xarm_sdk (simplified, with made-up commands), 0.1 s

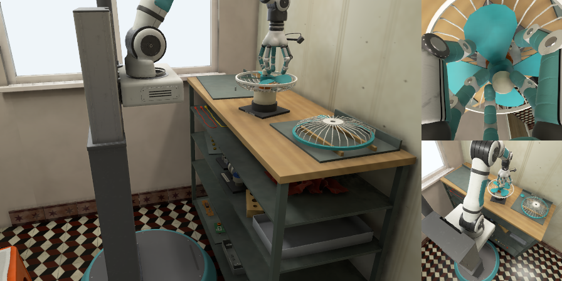R 578 82 1080, -2 -3 -100, -100 4 2, 59, tips 0 -45 147, 54 -18 147, 22 26 148, -22 25 148, -10 -3 147. Base. Camera -49 -1188 1359, 25 88 -40, 96 -27 0
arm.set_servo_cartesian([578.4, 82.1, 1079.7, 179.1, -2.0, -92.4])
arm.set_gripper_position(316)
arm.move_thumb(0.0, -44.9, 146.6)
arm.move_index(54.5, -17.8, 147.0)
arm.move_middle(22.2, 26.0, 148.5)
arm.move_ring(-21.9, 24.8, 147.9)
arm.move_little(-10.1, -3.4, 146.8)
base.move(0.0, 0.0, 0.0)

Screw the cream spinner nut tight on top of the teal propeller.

arm.set_servo_cartesian([578.2, 81.7, 1074.7, 179.1, -1.9, -92.4])
arm.set_gripper_position(233)
arm.move_thumb(0.0, -45.0, 146.6)
arm.move_index(54.3, -17.7, 147.0)
arm.move_middle(15.9, 25.1, 147.4)
arm.move_ring(-15.8, 24.3, 146.8)
arm.move_little(-9.7, -3.3, 146.6)
base.move(0.0, 0.2, 0.0)
